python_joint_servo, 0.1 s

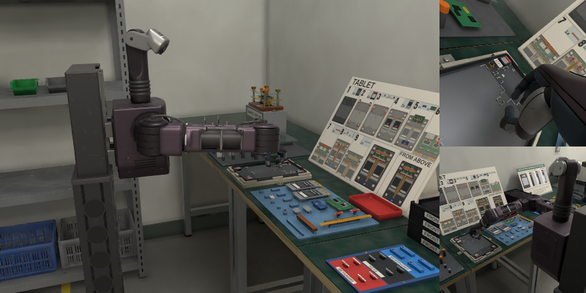R joints 87 13 -97 95 48 -61 71, 531 114 31, 6 7 -100, 90 42 8, 5, tips 15 27 90, 15 52 92, 5 36 62, -8 34 53, -18 33 49. Torso joints 532. Base. Camera -13 -1329 565, 22 93 -28, 97 -23 -2
arm.servo_j([1.515, 0.225, -1.701, 1.659, 0.832, -1.068, 1.242])
arm.gripper.move(0.005)
arm.move_thumb(0.015, 0.027, 0.090)
arm.move_index(0.015, 0.052, 0.092)
arm.move_middle(0.005, 0.036, 0.062)
arm.move_ring(-0.008, 0.034, 0.053)
arm.move_little(-0.018, 0.033, 0.049)
torso.move(0.532)
base.move(0.000, 0.000, 0.000)

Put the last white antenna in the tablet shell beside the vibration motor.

arm.servo_j([1.531, 0.359, -1.717, 1.761, 0.908, -0.950, 1.038])
arm.move_index(0.014, 0.052, 0.092)
arm.move_middle(0.005, 0.037, 0.062)
arm.move_ring(-0.008, 0.034, 0.055)
arm.move_little(-0.017, 0.033, 0.049)
